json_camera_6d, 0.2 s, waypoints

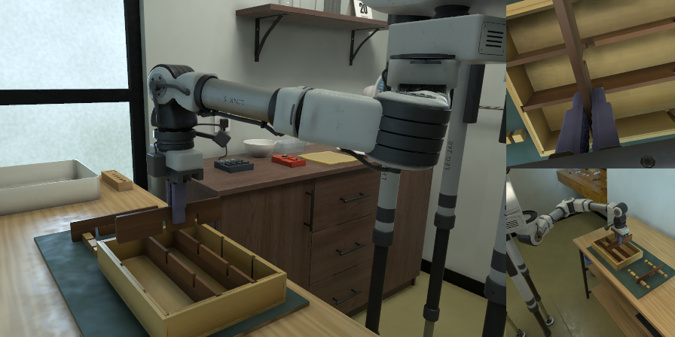R -134 82 691, -2 97 23, 60 20 -78, 5. Base. Camera 1166, 2 -97 -23
{"arm": {"position": [-0.134, 0.082, 0.691], "rotation": [0.801, -0.123, 0.586, 0.599, 0.200, -0.775], "gripper": 0.005}, "base": [0.000, 0.000, 0.000]}

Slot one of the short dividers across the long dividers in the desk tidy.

{"arm": {"position": [-0.129, 0.085, 0.685], "rotation": [0.801, -0.125, 0.586, 0.599, 0.197, -0.776], "gripper": 0.000}, "base": [0.000, 0.000, 0.000]}
